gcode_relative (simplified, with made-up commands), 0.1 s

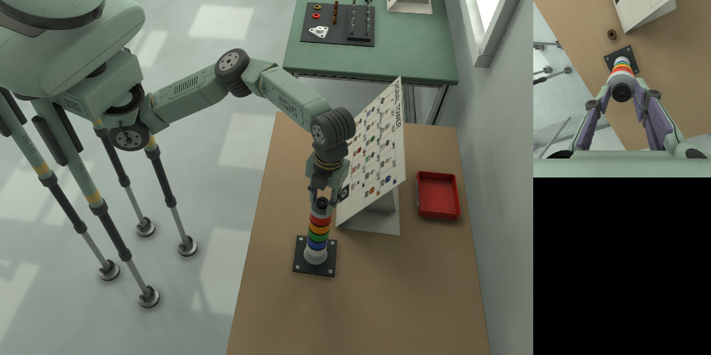R 818 19 281, 0 0 -100, 100 -4 0, 38. Base. Camera 1019 -577 1147, -32 53 -78, 87 49 -2

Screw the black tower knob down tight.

G91 G1 X0.6 Y0.6 Z0.5 A0.0 B0.0 C7.5 S37.9
